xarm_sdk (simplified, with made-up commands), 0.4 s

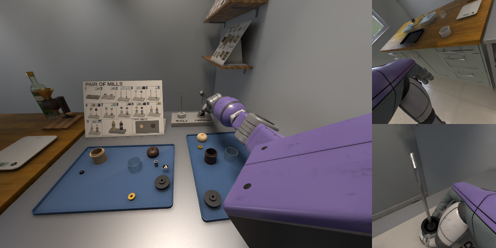R 549 -755 957, 66 -2 -75, -5 -100 -1, 22, tips 14 21 124, 14 70 125, 6 46 63, -10 43 55. L 328 498 1136, 0 0 -100, -100 0 0, 96, tips 15 12 123, 21 -106 124, 4 -106 125, -13 -107 122. Base. Head -52 31. Camera 141 -71 1343, 53 -67 -51, -78 -62 0
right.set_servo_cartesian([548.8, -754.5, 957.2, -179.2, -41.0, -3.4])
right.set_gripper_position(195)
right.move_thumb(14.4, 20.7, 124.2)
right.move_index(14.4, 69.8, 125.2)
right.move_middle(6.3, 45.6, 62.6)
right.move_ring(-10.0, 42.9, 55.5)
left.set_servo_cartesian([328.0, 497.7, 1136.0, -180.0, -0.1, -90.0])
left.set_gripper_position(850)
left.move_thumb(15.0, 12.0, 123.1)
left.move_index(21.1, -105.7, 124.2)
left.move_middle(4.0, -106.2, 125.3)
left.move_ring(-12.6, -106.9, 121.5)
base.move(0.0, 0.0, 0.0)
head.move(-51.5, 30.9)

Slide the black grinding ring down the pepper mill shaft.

right.set_servo_cartesian([548.7, -754.5, 957.2, -179.2, -41.0, -3.4])
right.move_thumb(14.3, 19.6, 124.2)
right.move_index(14.3, 71.0, 125.3)
right.move_middle(6.3, 44.8, 63.3)
right.move_ring(-9.9, 42.1, 56.2)
left.set_servo_cartesian([327.8, 497.8, 1135.9, -180.0, -0.1, -90.0])
